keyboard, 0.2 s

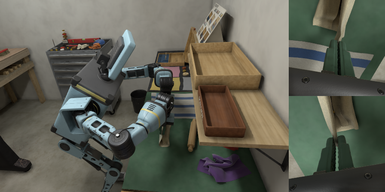R 39 736 821, -10 100 2, 99 10 -14, 6. L 67 737 1016, -8 100 2, -98 -8 16, 2. Base. Camera 833, -4 52 86, 100 8 0

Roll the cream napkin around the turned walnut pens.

R> d14 f4 s2 j2 L> d14 f4 s2 j2 x1
